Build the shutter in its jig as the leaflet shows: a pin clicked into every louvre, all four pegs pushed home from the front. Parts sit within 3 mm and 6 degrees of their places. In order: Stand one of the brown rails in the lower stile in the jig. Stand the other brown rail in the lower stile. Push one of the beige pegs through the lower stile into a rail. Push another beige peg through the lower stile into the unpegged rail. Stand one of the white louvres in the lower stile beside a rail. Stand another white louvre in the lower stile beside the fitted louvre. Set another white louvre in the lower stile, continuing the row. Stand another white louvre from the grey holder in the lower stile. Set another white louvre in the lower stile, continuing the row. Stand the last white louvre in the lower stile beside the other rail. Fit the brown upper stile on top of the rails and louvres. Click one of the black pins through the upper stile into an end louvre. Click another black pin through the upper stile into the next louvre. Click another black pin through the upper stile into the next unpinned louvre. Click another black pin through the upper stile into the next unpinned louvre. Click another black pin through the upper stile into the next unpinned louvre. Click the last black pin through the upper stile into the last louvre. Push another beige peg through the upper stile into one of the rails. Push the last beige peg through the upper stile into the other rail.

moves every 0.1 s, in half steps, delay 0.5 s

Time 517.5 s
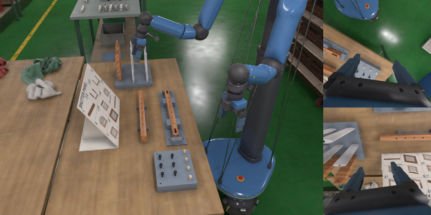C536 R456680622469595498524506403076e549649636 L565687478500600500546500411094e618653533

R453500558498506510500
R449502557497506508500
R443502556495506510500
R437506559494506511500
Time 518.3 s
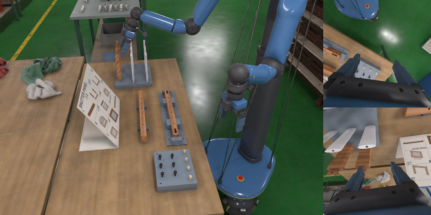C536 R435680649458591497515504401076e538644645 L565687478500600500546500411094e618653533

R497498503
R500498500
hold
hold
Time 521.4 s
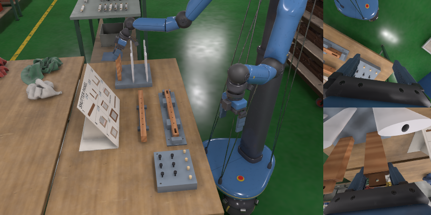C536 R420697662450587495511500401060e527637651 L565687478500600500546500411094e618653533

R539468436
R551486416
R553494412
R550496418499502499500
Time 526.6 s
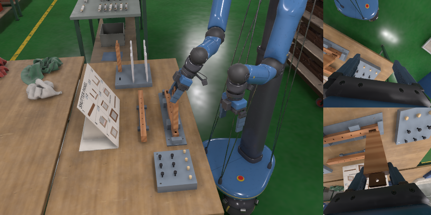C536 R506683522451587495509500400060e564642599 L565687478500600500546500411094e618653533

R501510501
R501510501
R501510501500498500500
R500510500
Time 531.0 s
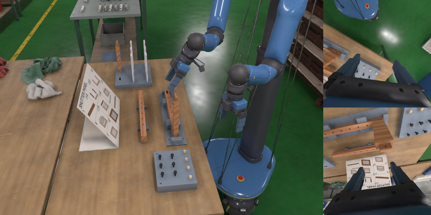C536 R502671533450586495511500401076e563644603 L565687478500600500546500411094e618653533

R464496570
R457492581501502501500
R457490581
R462490574503500500500
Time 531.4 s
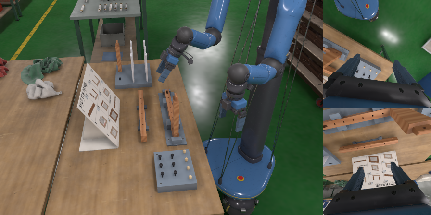C536 R491672552450587495511501401076e563649616 L565687478500600500546500411094e618653533

R467490568
R467490565
R461488573501500501500
R456486583
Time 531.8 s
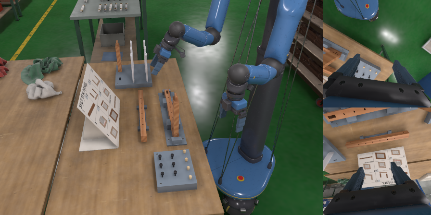C536 R483670568450586496510502401076e563651623 L565687478500600500546500411094e618653533

R462486577
R468490566503502500500
R465490566
R459488574
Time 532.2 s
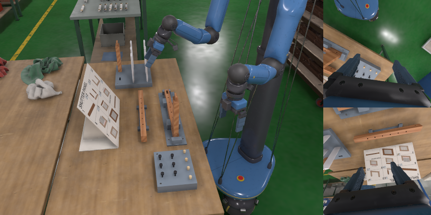C536 R475668584450586497511503401076e562652628 L565687478500600500546500411094e618653533

R459488580501500501500
R459490580
R464492570
R468494563
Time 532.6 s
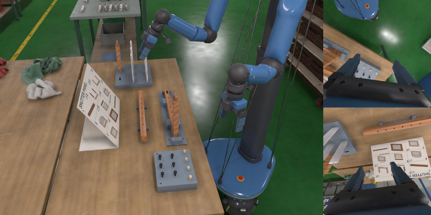C536 R466666600450586498511504401076e560652632 L565687478500600500546500411094e618653533

R465494572
R457494581
R459498577
R464500570
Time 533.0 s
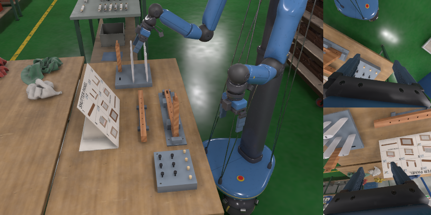C536 R457663617449586498511504401076e556651635 L565687478500600500546500411094e618653533

R467504568
R464506570
R459510577
R457514581500500500500
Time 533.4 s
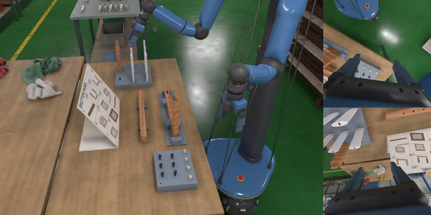C536 R449663634449586498511504401076e550649639 L565687478500600500546500411094e618653533

R461514570
R467516559
R465522563500500500500
R462528574497500500500
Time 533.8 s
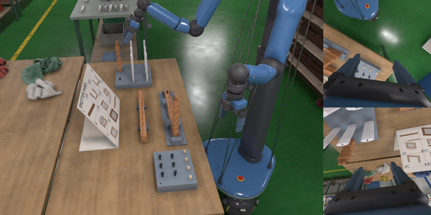C536 R440664649449586498511504401076e544647644 L565687478500600500546500411094e618653533

R457536581
R454542584497500500500
R456544577
R462540569499502501500
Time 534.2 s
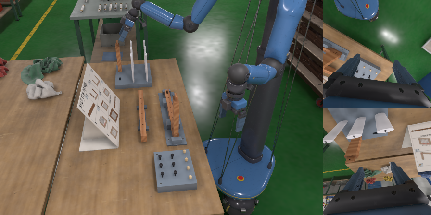C536 R432668665450586498511504401076e537643650 L565687478500600500546500411094e618653533

R473528548499502501500
R484516527
R494506511500500500500
R500500503
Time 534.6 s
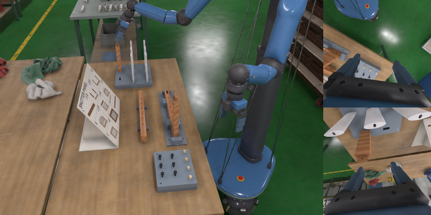C536 R422676683450587495511501401076e528636659 L565687478500600500546500411094e618653533

hold
hold
hold
hold
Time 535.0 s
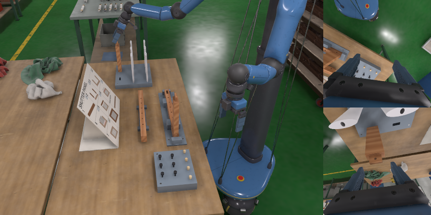C536 R417682692450586495511500401076e521628666 L565687478500600500546500411094e618653533

hold
R499508499
R500518497
R500530497
R500542497
R500544500
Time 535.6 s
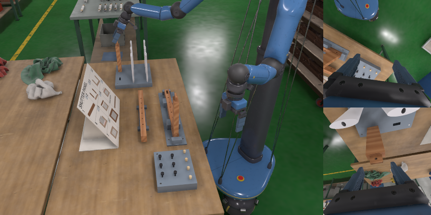C536 R417682692450586495511500401076e520628666 L565687478500600500546500411094e618653533

R500540500
R500530500
R500522500
hold
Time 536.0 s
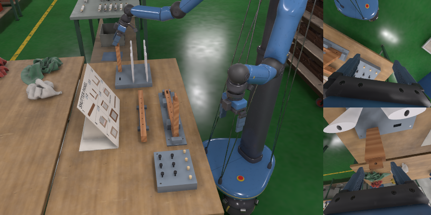C536 R417688692450586495511500401076e520627666 L565687478500600500546500411094e618653533

R501502501
hold
R500500500500500500468
hold
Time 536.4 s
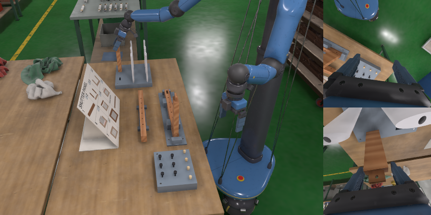C536 R416696691450586495511500401076e518625666 L565687478500600500546500411094e618653533

hold
hold
hold
hold
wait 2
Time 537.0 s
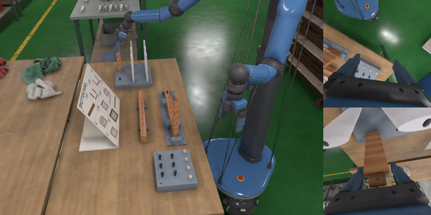C536 R416697692450586495511500401076e518625667 L565687478500600500546500411094e618653533

R500486500 L502502496499504499460
R500470500 L503504489499510496460
R500450500 L505508479496516493460
R502436496 L509512471493524490500
R505432479 L507514466494528487500
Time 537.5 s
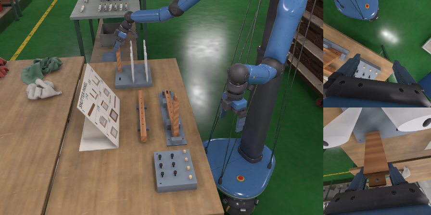C536 R416697692450586495511500401060e518625667 L565687478500600500546500411094e618653533

R509442457499498501500 L508514464492530485460
R512466430497498503500 L506514468494526487460
R516488407496500504500 L504510472493522490500
R519498410 L506510471493524490500
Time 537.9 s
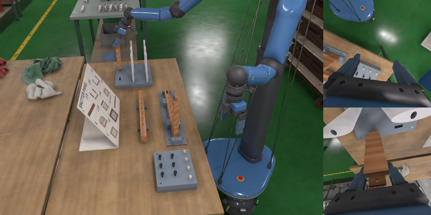C536 R416689692450586495511500401060e519627666 L566689475504600498537496407092e617652532

R520496423497500503500 L507510469495526488500
R524496430497498503500 L507510469495524488500
R526498433497498503500 L507508472493524490500
R526498436498500504500 L507508472493524490500
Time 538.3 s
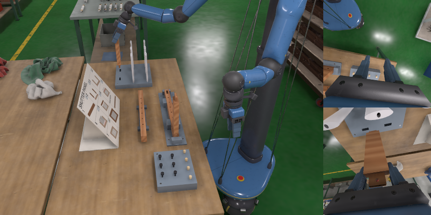C536 R419679680449586493511499401060e524632661 L567692467513599491516489402034e614651529

R530498438 L507508472493522490500
R535498437499500501500 L506508471494524487500
R539498436 L506508468494526487500
R540498443499498501500 L505506469493524490500
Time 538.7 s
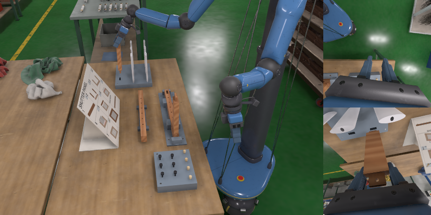C536 R423679662447585492512497401060e531639653 L569694461519597484496485401030e612651527

R540498448 L506506473495522491500
R547498447499500501500 L507506472493524490500
R552498448 L506508468494526487500
R552500453 L505506469495524488500
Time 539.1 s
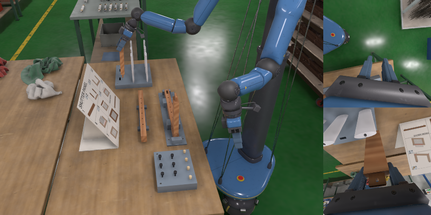C536 R431678648446583491511497401060e539645647 L570696454524594476476482405030e611650526

R549500459 L506506473495522491500
R556500461 L506506471493524490500
R565500458 L505506469494526487500
R563500465501500499500 L505504469494524487500
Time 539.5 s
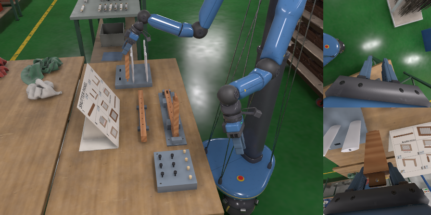C536 R440678636445583491512496401060e549649643 L571698448527591467457480412030e610650525

R557500471 L506506473493524490500
R564502472500500497500 L504506472495524491500
R574502471500500497500 L504506472495524488500
R569502475503500497500 L505504469494524487500
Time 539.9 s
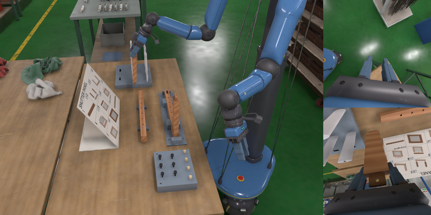C536 R453678627445583491512496401060e560652640 L572699441528587458440482422030e610650525

R565502479502500496500 L505506469493526490500
R576504480502500496500 L504506472493524490500
R589506479502500496500 L503506476493522490500
R592506482502502496500 L504506472495524488500
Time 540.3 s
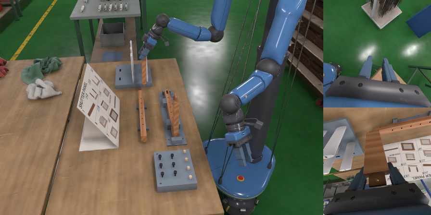C536 R467678620446584491511497401060e571654640 L573701434526582450425485435030e610650524

R581506486503500495500 L506506468494528487500
R551514491502500496500 L502506466494530487500
R521520497 L502508469494528487500
R504514499 L501506477495520491500
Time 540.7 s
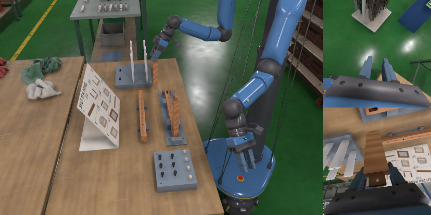C536 R483679615448585493511499401060e584654643 L574702428523578442413489451030e611650524

R500506500 L499504487496512496500
hold
hold
L503498500500500500500
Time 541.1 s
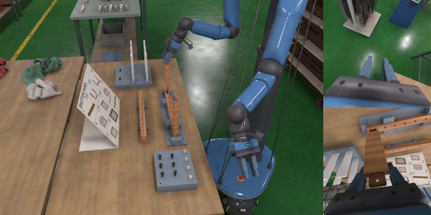C536 R498682612450587495510500401060e595653650 L575704421518573434404497471030e612650523

hold
L500500500
hold
hold
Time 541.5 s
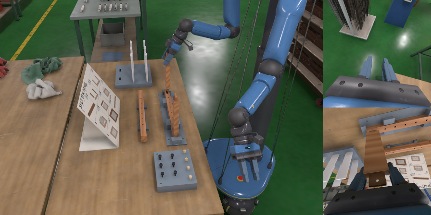C536 R498683612451587495510500401060e596653650 L574705418515571431402500479030e612650522

hold
R500500500
R500502500
R499504499
R497508497501500501500
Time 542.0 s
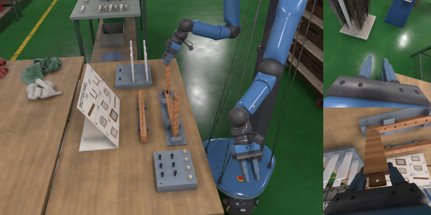C536 R498683612450587495510500401060e596653650 L575705418515571431402500479030e612650522

R497508497
R499510499
R500510500
R501510501
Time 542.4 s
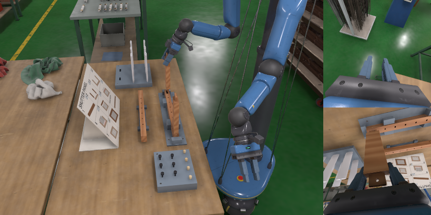C536 R498684612450587495510500401060e596653650 L575705418515571431402500479030e612650522

R501510501
R500510500
R500510500
R500510500
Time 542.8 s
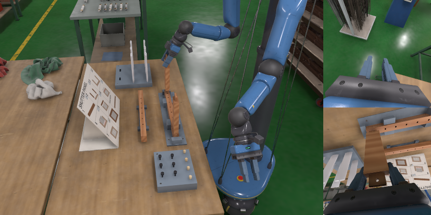C536 R497686612450586495510500401060e596653650 L575705418515571431402500479030e612650522

R501510499
R503510500
R501510501
R500510500
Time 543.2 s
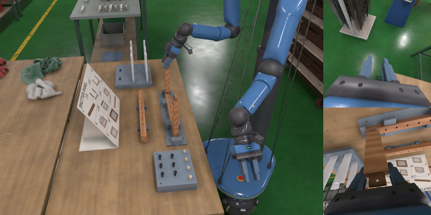C536 R497688612450586495510500401060e597653650 L575705418515571431402500479030e612650522

R500508500
R500506500
R500506500
hold
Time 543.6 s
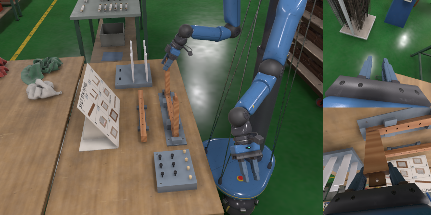C536 R497691612450586495510500401060e597653651 L575705418515571431402500479030e612650522

hold
hold
R500500500
hold
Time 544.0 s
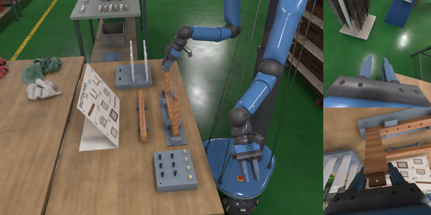C536 R497692612450586495510500401060e597653651 L575705418515571431402500479030e612650522

hold
R500500500
R500498500
hold
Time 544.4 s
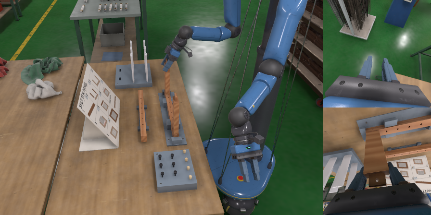C536 R497692612450586495510500401060e597653651 L575705418515571431402500479030e612650522

hold
hold
R500500500500500500512
hold
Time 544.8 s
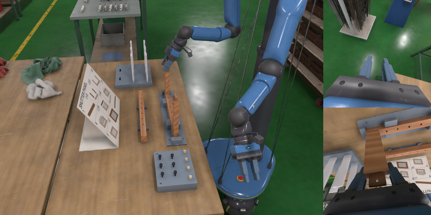C536 R497692612450586495510500401060e597653651 L575705418515571431402500479030e612650522

hold
hold
hold
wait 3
R501488501
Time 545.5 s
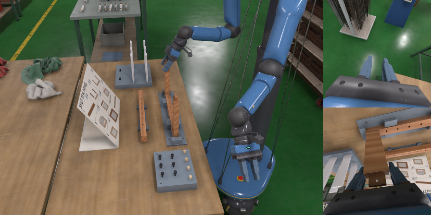C536 R497692612450586495510500401071e597653651 L575705418515571431402500479030e612650522

R501476501
R503454500
R501434499
R500424500
R499426501
R500444500
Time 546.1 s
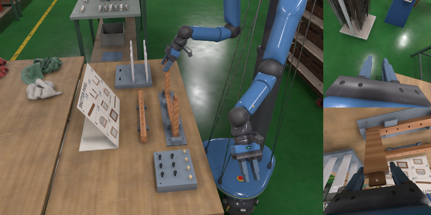C536 R497691612450586495510500401072e597653651 L575705418515571431402500479030e612650522

R499464499
R500482500
hold
hold
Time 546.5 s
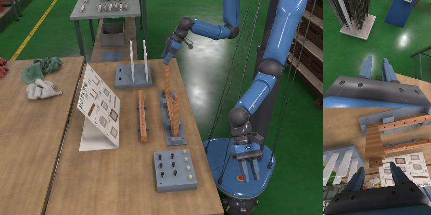C536 R498678612450586495510500401072e595653649 L575705418515571431402500479030e612650522

hold
B499499496
B495498486
B489496472
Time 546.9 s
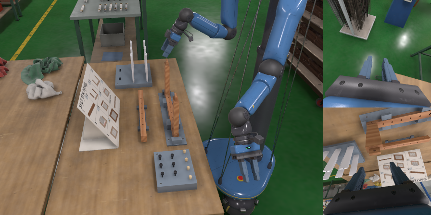C536 R498669612450586495510500401072e591654648 L575705418515571431402500479030e612650522

B483494457
B478493446
B475492437
B473492432
B473492430
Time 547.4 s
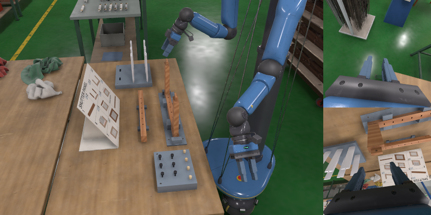C536 R498670614450586496508501400072e592654649 L572705419514571431402500481030e611650523

B474492433
B477492439
B480494448
B484495459
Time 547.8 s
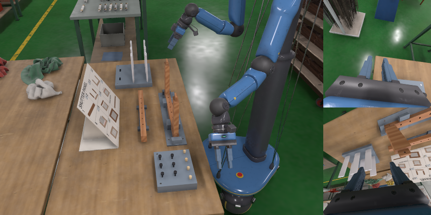C536 R508670641450587504493500400072e607654660 L550705437503571429400500496030e606650533

B490496473
B496498488
hold
hold
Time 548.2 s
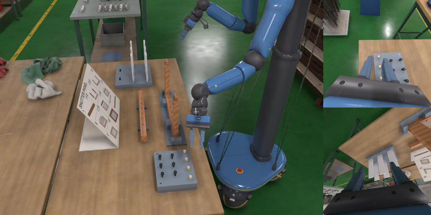C536 R528669672452586514472500404072e627654670 L527704463488571430401500517030e601650546

hold
hold
hold
L503508508
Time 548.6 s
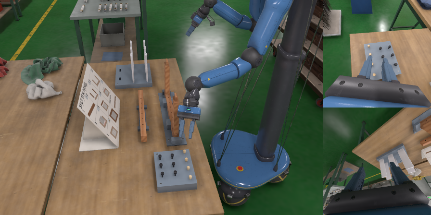C536 R538669684453586518464500407072e637654673 L519704476482571432403500525030e599650552

L502524511
L501540513502502501500
L502546516
L504548519499500502500
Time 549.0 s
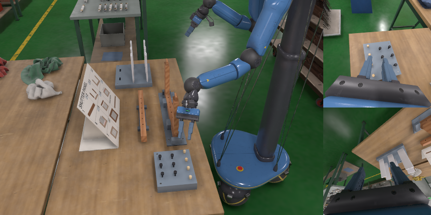C536 R537670683453586518464500407072e637654673 L518705475482571432403500525030e599650551

L503546520
L502536518498498499500
L502526511
L500514506
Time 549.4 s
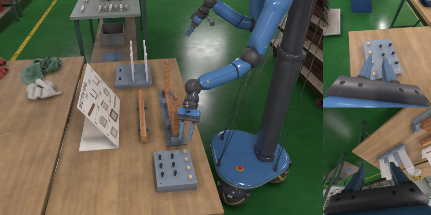C536 R538669683453586518464500407072e637654673 L519710478481571432403499526030e599650552

L499506502
hold
hold
hold
